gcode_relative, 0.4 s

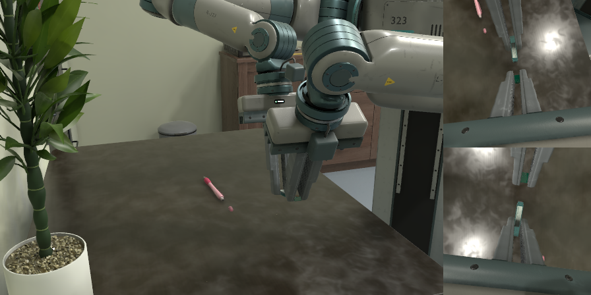R 558 -160 78, 21 18 -96, 64 -77 0, 11. L 619 -109 105, -37 -30 -88, -64 77 0, 11. Camera 1248 127 408, -81 -48 -32, -50 86 -3

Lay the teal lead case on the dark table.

T1 G91 G1 X2.6 Y1.8 Z-38.8 A-8.1 B9.6 C-0.7 S0.4
T2 G91 G1 X8.3 Y5.3 Z-55.8 A-8.2 B9.9 C-0.8 S0.0
